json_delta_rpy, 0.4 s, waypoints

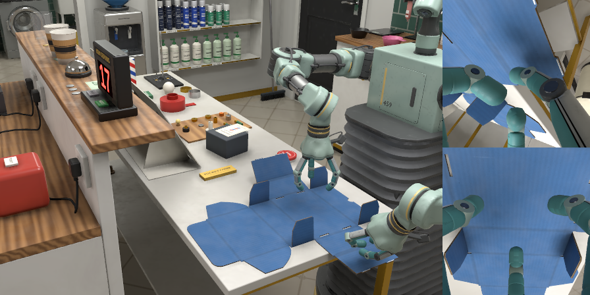R 475 62 879, 0 0 -100, 48 88 0, 73, tips 0 -45 147, 38 22 147, -39 22 146. L 508 308 815, 2 -54 -84, -1 84 -54, 10, tips 0 0 147, 17 -9 108, -17 -10 108. Base. Camera 1259 971 1531, -43 -80 -42, -88 47 0

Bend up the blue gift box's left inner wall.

{"right": {"position": {"x": 0.2, "y": 0.8, "z": -7.5}, "thumb": {"thumb_x": 0.0, "thumb_y": -0.1, "thumb_z": -0.2}, "index": {"index_x": 0.3, "index_y": 0.3, "index_z": 0.0}, "middle": {"middle_x": 0.0, "middle_y": 0.2, "middle_z": 0.3}}, "left": {"position": {"x": -29.2, "y": 34.0, "z": 0.3}, "rotation": {"roll": 0.5, "pitch": 0.6, "yaw": -0.1}, "thumb": {"thumb_x": 0.0, "thumb_y": 0.5, "thumb_z": 0.3}, "index": {"index_x": -0.6, "index_y": 0.1, "index_z": 1.5}, "middle": {"middle_x": 0.2, "middle_y": -0.2, "middle_z": -0.2}}, "base": {"forward": 0.1, "left": 0.0, "turn_left": 0.0}}
